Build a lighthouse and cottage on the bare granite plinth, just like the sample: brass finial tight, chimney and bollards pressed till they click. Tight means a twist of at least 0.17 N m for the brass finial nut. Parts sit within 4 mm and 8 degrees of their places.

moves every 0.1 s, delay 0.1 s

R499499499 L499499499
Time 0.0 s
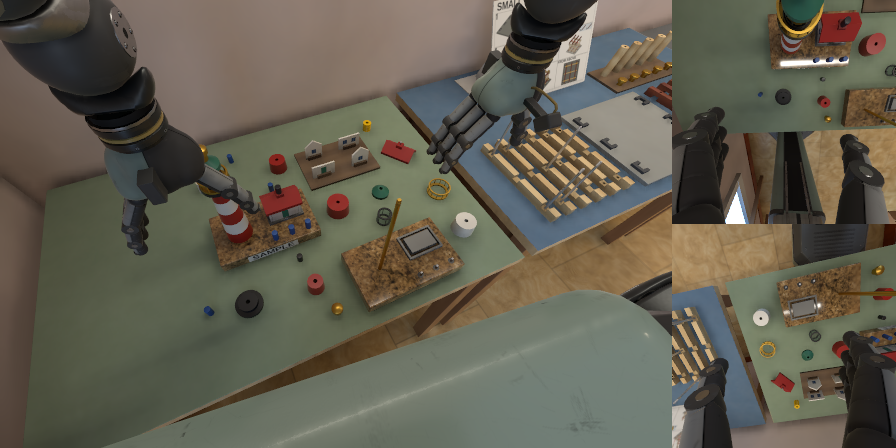C557 R561593348499600500404499472126t500425645i523574647m500574647r477574647e611499296 L453587309501600500596499528126t500576645i523426647m500426647r477426647e388509275 E483557

Li500498499r500498499
Li500490495r500490495
R500499498 L500500498i500486493r500486493
Li500480489r500480489
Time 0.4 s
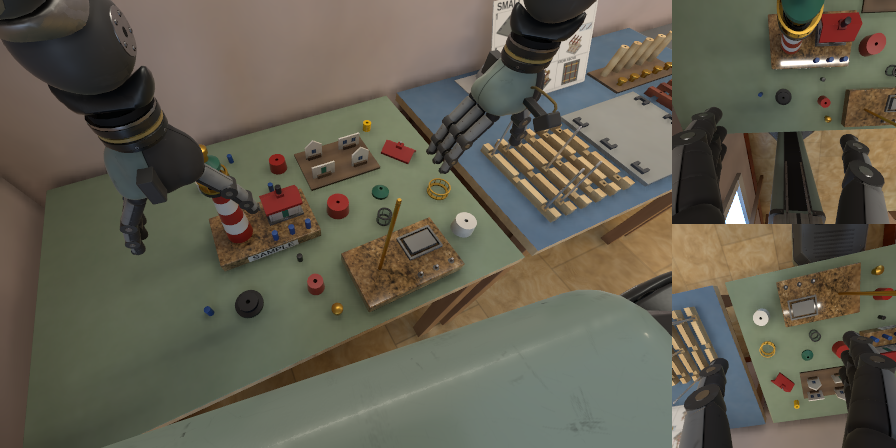C557 R561593348499600499404499472126t500425645i523574647m500574647r477574647e611499296 L453587309501600500596499528126t500576645i523419643m500426647r477419643e388509275 E483557

Li500484491r500484491
Li500487491r500487491
Li500491492r500491492
hold
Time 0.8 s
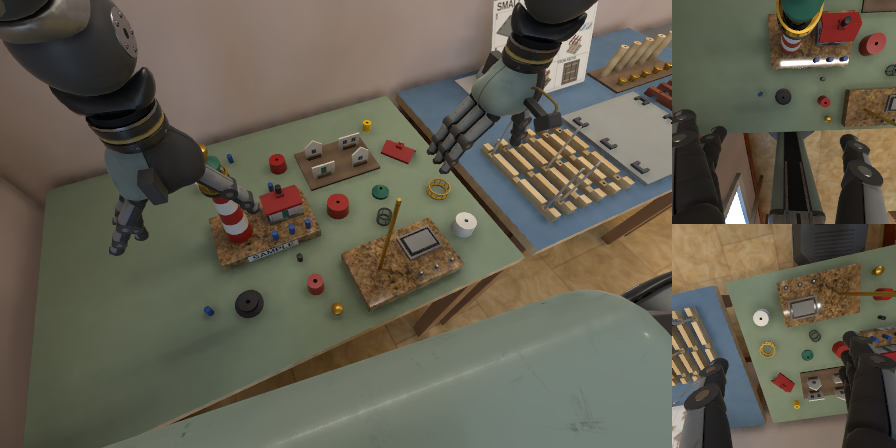C557 R561593348499600499404499472126t500425645i523574647m500574647r477574647e611499296 L453587309501600500596499528126t500576645i523402633m500426647r477402633e388509275 E483557

hold
R499496499 L499497499
R499490499e498491502 L499490499i500499500r500499500e500492500
R499482498e499483502 L499482498e500483500
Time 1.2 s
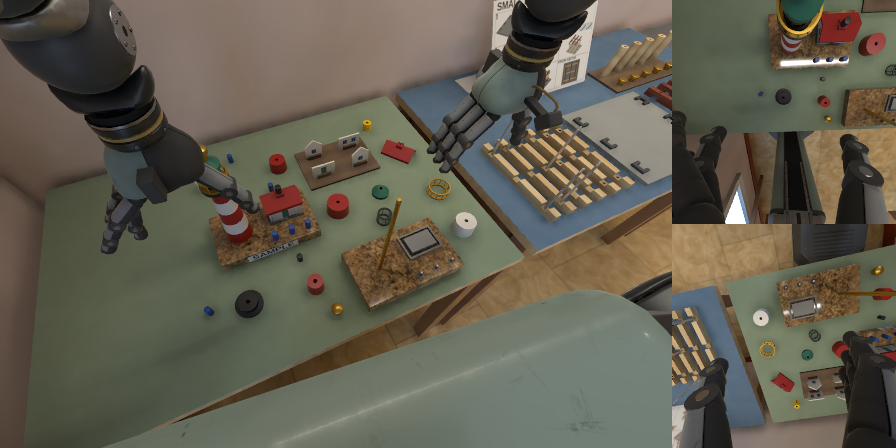C557 R561592348499600499404499472126t500425645i523574647m500574647r477574647e611498295 L453587309501600500596499528126t500576645i523398629m500426647r477398629e388509274 E483557

R500475498e499477501 L500476498e500478500
R500474498e498477500 L500474498e501478500
R500476499e497478501 L499476499e501479500
R499478499e498479502 L499479499e500480500
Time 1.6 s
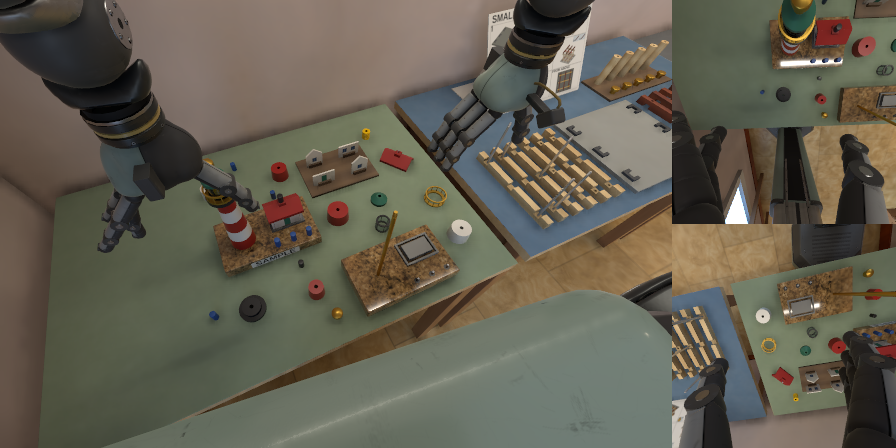C557 R561591348499600500404499472126t500425645i523574647m500574647r477574647e611498295 L453585309501600500596499528126t500576645i523398629m500426647r477398629e388508274 E483557

R499480499e498480502 L499481499e500481501
R500481499e499480502 L500481498e500482501
R500485498e499482504 L500485498e500484503
Re499489504 Le500491503
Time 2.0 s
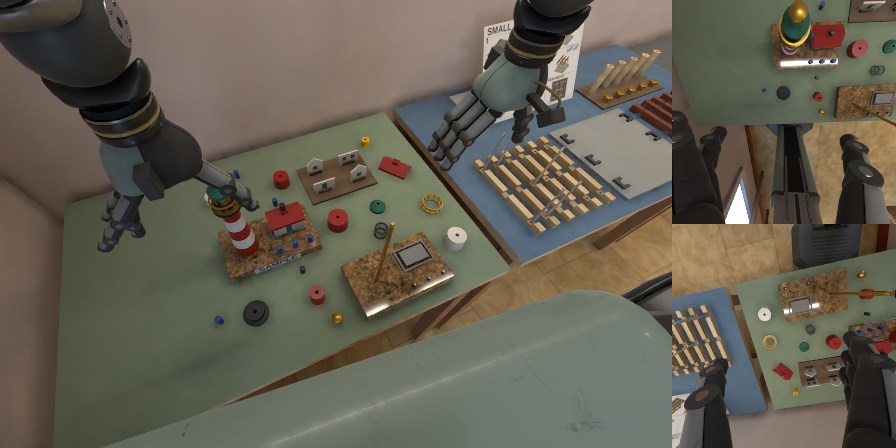C557 R561592348499600499404499472126t500425645i523574647m500574647r477574647e611498295 L453586309501600500596499528126t500576645i523398629m500426647r477398629e388509274 E483557

hold
hold
R499498499
hold
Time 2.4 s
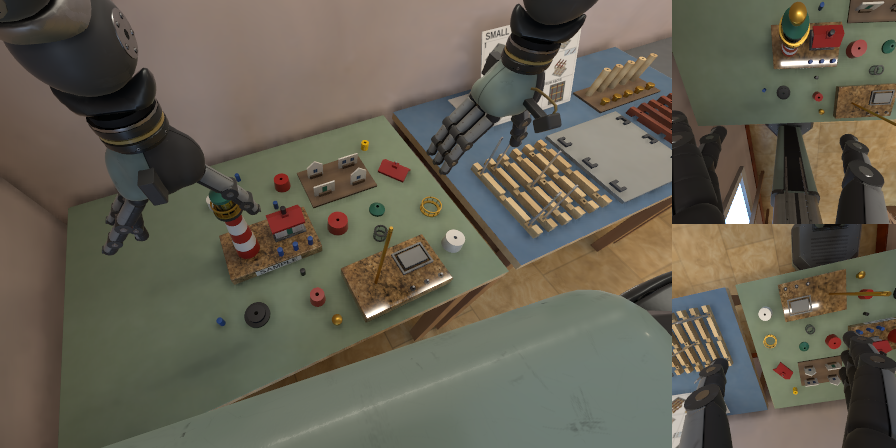C557 R561593348499600499404499472126t500425645i523574647m500574647r477574647e611499295 L453588309501600500596499528126t500576645i523398629m500426647r477398629e388509275 E483557

L499500498t500498500m500502500
L497505497t500495500m500505500e500498498
L495514496500499500500t500492500m500508500e499495495
L492528495500498501500t500490500m500510500e499494495
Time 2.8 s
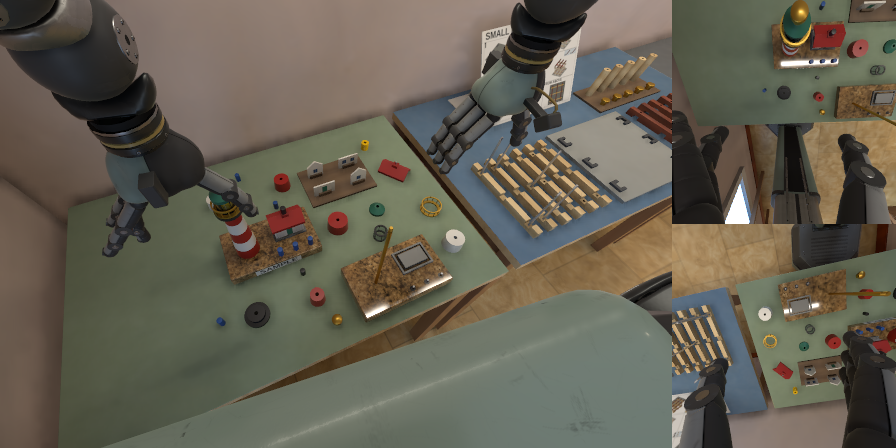C557 R561593348499600499404499472126t500425645i523574647m500574647r477574647e611499295 L452590308501600500596500529123t500571645i523398629m500431647r477398629e388508274 E483557

L489541493500497501500t500490500m500511500e499497497
L486550491500496501500t500491500m500511500e496510504
L484555490500495501500t500493500m500511500e491525510
L484560490500491501500t500494500m500511500e491534514
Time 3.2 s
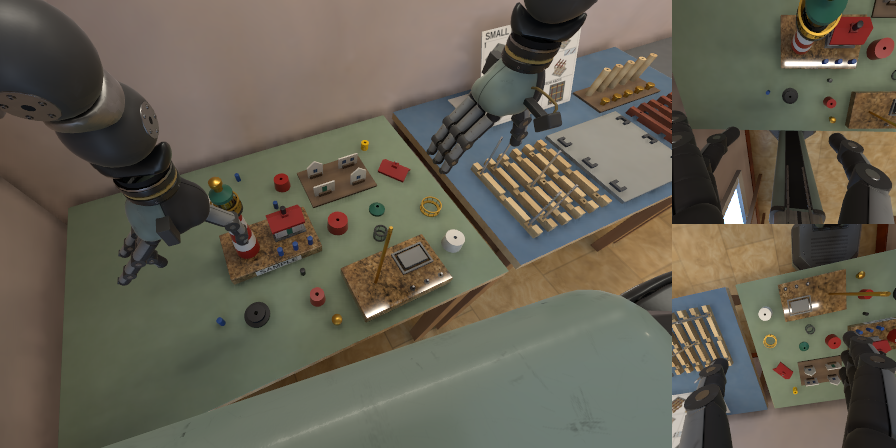C557 R561593348499600499404499472126t500425645i523574647m500574647r477574647e610499296 L447612305499600499594502535099t500560646i523398629m500444647r477398629e386512275 E483557

L485560491500486502500t500494500m500511500
L485560491500483502500t500493499m500511500
L486559492500484502500t500492499m500511500
L486559493500485501500t500492499m500512500
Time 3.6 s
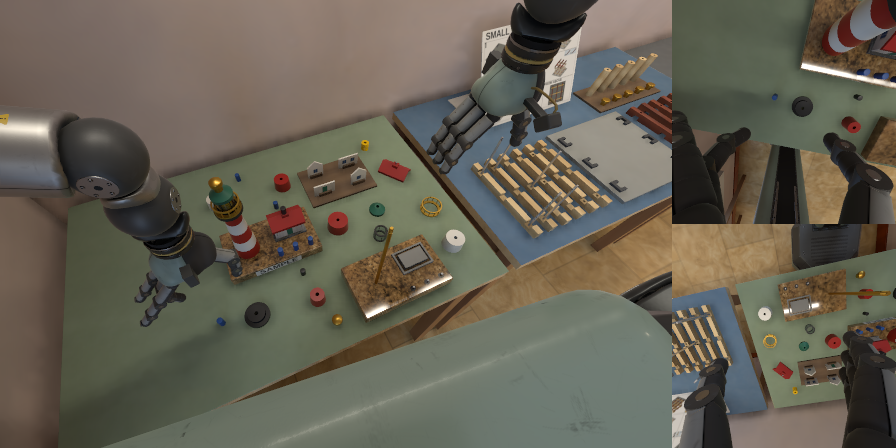C557 R561593348499600499404499472126t500425645i523574647m500574647r477574647e611499295 L441638302497600497583504555079t500553645i523398629m500457647r477398629e384529281 E483557

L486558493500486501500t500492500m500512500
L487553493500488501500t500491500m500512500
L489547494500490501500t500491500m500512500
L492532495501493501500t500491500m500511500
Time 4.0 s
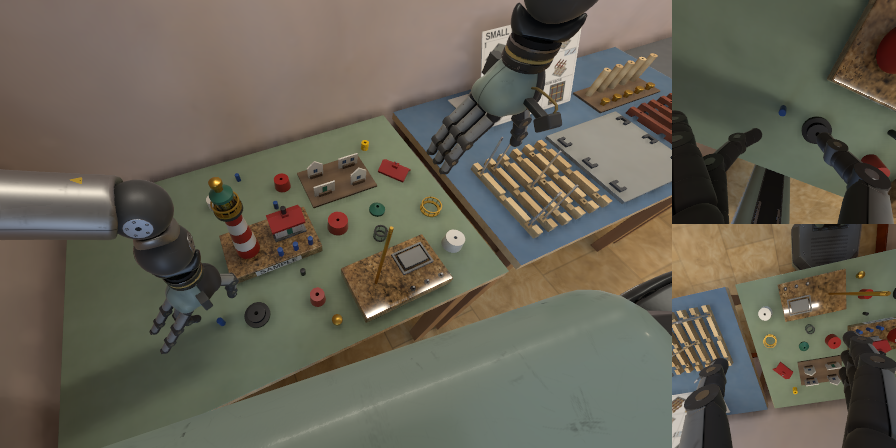C557 R561593348499600499404499472126t500425645i523574647m500574647r477574647e611499295 L436662300496600495572506570057t500545645i523398629m500470647r477398629e382547283 E483557

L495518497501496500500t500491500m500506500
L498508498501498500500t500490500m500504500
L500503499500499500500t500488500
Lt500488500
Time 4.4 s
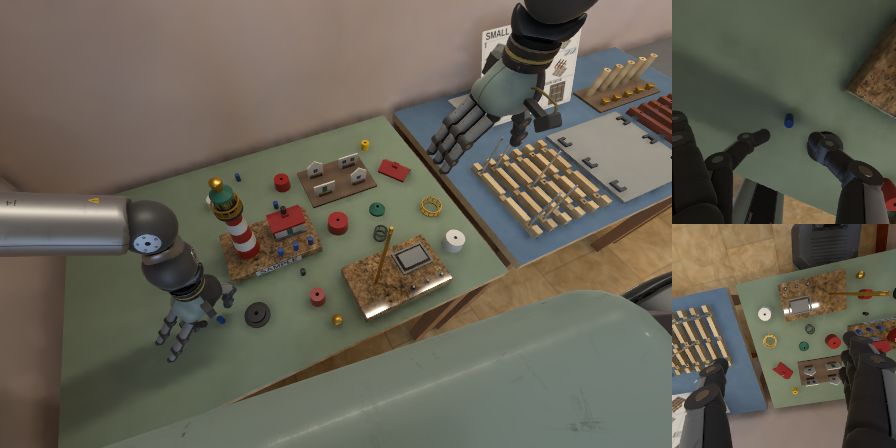C557 R561593348499600499404499472126t500425645i523574647m500574647r477574647e611499295 L435667300496600495569506573040t500535645i523398629m500477647r477398629e382551283 E483557

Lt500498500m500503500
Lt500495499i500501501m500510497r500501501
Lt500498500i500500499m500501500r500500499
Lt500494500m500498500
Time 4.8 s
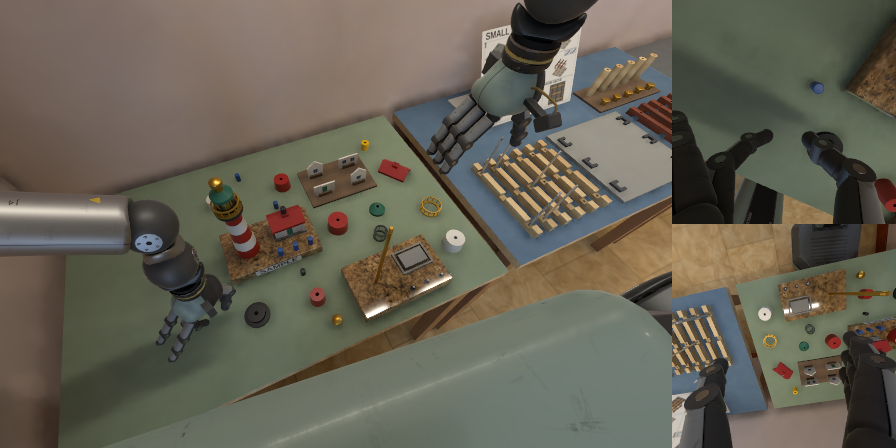C557 R561593348499600499404499472126t500425645i523574647m500574647r477574647e611499295 L435667300496600495569506573028t500529645i523398630m500483645r477398630e382551283 E483557

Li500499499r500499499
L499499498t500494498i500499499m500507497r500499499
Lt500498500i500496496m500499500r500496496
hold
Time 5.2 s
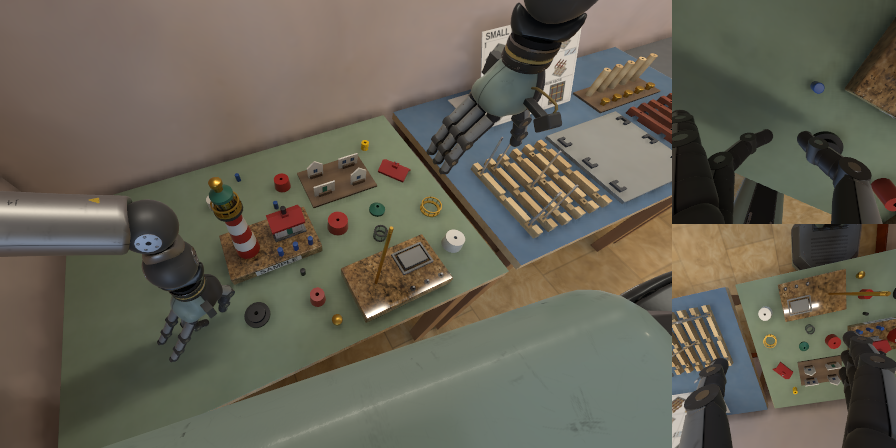C557 R561593348499600499404499472126t500425645i523574647m500574647r477574647e611499295 L434667300496600495569506573023t500523644i523401632m500483645r477401632e382551283 E483557

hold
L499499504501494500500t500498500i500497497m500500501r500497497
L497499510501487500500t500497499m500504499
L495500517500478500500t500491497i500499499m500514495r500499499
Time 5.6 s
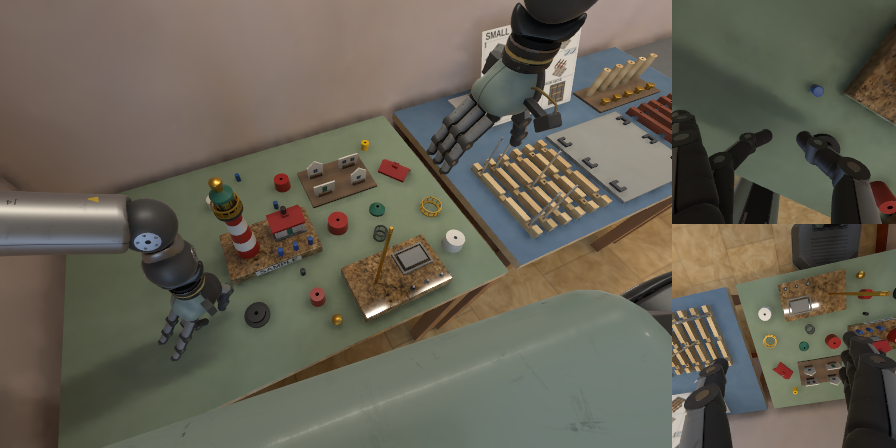C557 R561593348499600499404499472126t500425645i523574647m500574647r477574647e611499295 L434667302496600496562506579025t500523645i523401632m500480646r477401632e382551283 E483557

L494500521500471500500t500499500i500496497m500501500r500496497
L495500519500466500500t500494499i500498498m500508498r500498498
L495501514500464500500t500502502i500496496m500493503r500496496
L496501511501464499500t500502501
